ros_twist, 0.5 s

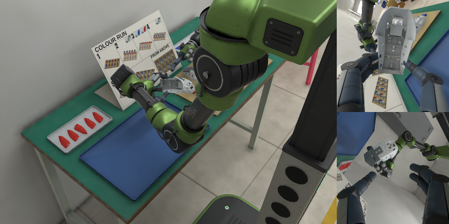R 524 -188 171, -38 91 15, -62 -37 69, 73, tips 0 -46 146, 12 45 147, -12 45 147. L 512 -74 127, -6 -93 -35, -43 34 -83, 47, tips 0 32 145, 12 -33 146, -12 -32 146. Base. Camera -189 753 1050, 45 -55 -70, -77 -64 0

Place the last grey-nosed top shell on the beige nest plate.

right_twist: {linear: {x: 0.000, y: 0.000, z: 0.000}, angular: {x: 0.00, y: 0.00, z: 0.00}}
right_gripper: {position: 0.074}
right_thumb: {thumb_x: 0.000, thumb_y: 0.000, thumb_z: 0.000}
right_index: {index_x: 0.000, index_y: 0.000, index_z: 0.000}
right_middle: {middle_x: 0.000, middle_y: 0.000, middle_z: 0.000}
left_twist: {linear: {x: -0.020, y: -0.033, z: 0.003}, angular: {x: -0.27, y: 0.93, z: 0.45}}
left_gripper: {position: 0.032}
left_thumb: {thumb_x: 0.000, thumb_y: 0.003, thumb_z: 0.000}
left_index: {index_x: 0.000, index_y: 0.000, index_z: 0.000}
left_middle: {middle_x: 0.000, middle_y: -0.003, middle_z: 0.000}
cmd_vel: {linear: {x: 0.000, y: 0.000}, angular: {z: 0.000}}
